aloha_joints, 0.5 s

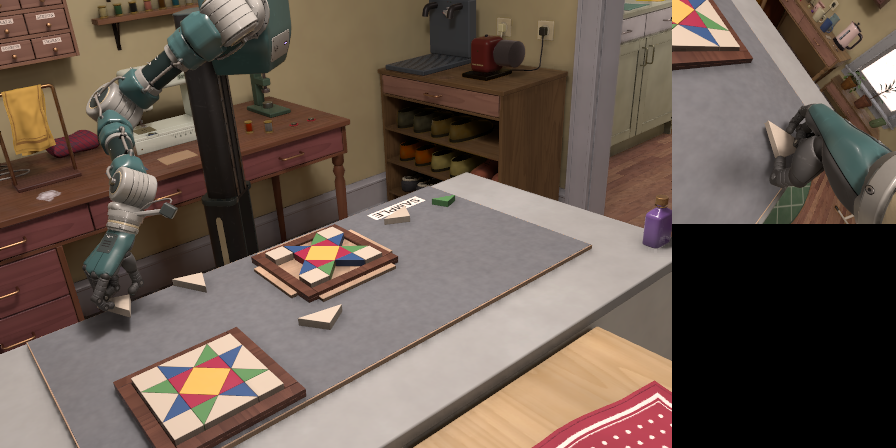R joints -60 9 59 105 19 -56 66, -65 -602 49, 0 -1 -100, -25 -97 1, 25, tips 16 19 107, 17 74 107, 7 44 68, -10 41 61, -22 40 55. Torso joints 895. Base. Camera 631 -1502 664, -25 87 -42, 97 23 -9
[-1.044, 0.158, 1.032, 1.832, 0.325, -0.981, 1.148, 0.26, 0.016, 0.019, 0.107, 0.017, 0.074, 0.107, 0.007, 0.044, 0.068, -0.010, 0.041, 0.061, -0.022, 0.040, 0.055, 0.895, 0.000, 0.000, 0.000]

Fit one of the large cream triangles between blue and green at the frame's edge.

[-1.090, 0.095, 0.978, 1.979, 0.414, -0.831, 0.844, 0.23, 0.017, 0.020, 0.106, 0.017, 0.072, 0.107, 0.007, 0.044, 0.069, -0.010, 0.041, 0.061, -0.021, 0.040, 0.055, 0.895, 0.000, 0.000, 0.000]
